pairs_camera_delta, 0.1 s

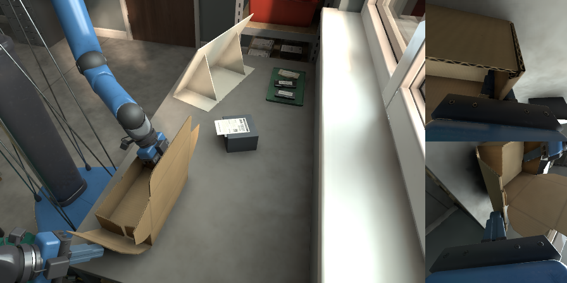R -261 244 622, 62 14 77, 24 -97 -2, 0. L -146 91 916, 39 73 55, 34 -68 65, 13. Base. Camera 738, 0 -71 -71

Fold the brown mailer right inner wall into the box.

R: position x=+11 y=-29 z=+11 rotation rx=+0.6 ry=+0.0 rz=+0.0 | L: position x=+1 y=+5 z=+8 rotation rx=+2.4 ry=+1.1 rz=-1.5 grip=-13
